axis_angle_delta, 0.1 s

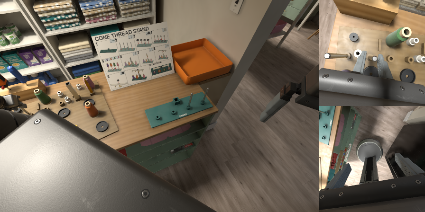R 362 -136 1269, 0 0 -100, 0 -100 0, 110. L 143 811 956, 32 38 -87, 78 -63 0, 28. Base. Head 29 54. Camera 114 36 1527, 51 29 -81, 49 -87 0

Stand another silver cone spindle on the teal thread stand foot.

right position: 0.0 0.0 0.0; rotation: -0.23 -0.97 -0.01 0.1
left position: 0.1 0.0 0.0; gripper: 0.0
base: 0.0 0.0 0.0
